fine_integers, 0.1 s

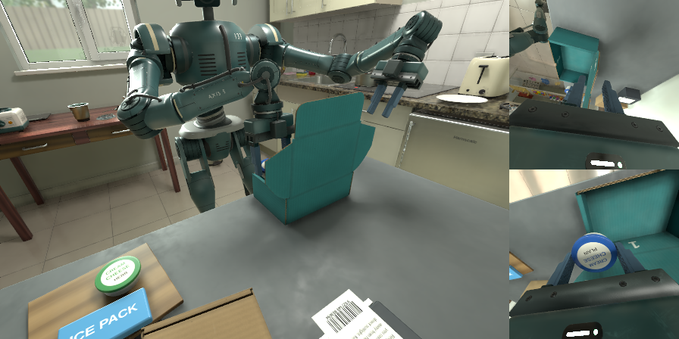R 508 -72 940, 13 0 -99, 0 100 0, 74. L 578 218 1041, -1 -50 -87, 100 0 -2, 32. Base. Camera 925 -370 1203, -76 45 -47, 52 85 -4
50806,-7250,93981,-34,30088,-48,7444,57796,21777,104107,19310,19399,-5298,3176,0,0,0

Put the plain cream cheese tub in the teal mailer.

51111,-1990,94035,93,30007,13,7074,57792,21781,104170,19301,19408,-5288,3176,-7,26,1
